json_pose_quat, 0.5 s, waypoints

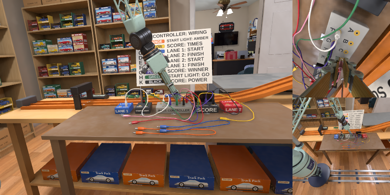R 709 587 78, 47 12 -87, -26 96 -1, 11. Base. Camera 708 -307 303, -17 95 -25, 99 16 -7
{"arm": {"position": [0.709, 0.587, 0.078], "rotation": [0.249, -0.130, 0.959, 0.028], "gripper": 0.011}, "base": [0.000, 0.000, 0.000]}

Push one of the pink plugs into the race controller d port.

{"arm": {"position": [0.710, 0.586, 0.062], "rotation": [0.247, -0.130, 0.960, 0.028], "gripper": 0.000}}
